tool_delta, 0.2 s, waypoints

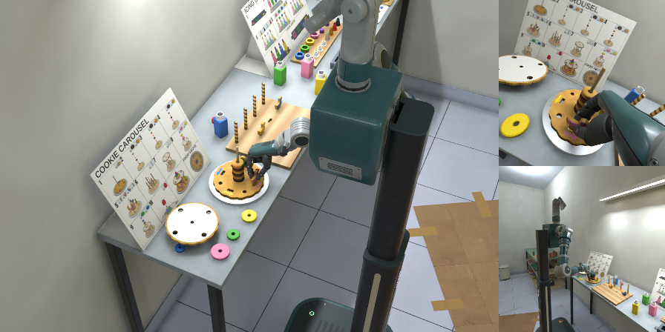R -14 1471 1389, -22 95 -23, -90 -11 42, 3, tips 15 36 124, 23 55 125, 6 53 126, -10 43 56, -22 42 51. Base. Camera 1530, -2 72 70, 100 2 0

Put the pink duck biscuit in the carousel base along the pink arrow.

R500500501500500500497t500516494i498492497m499490495r500500500l500500500
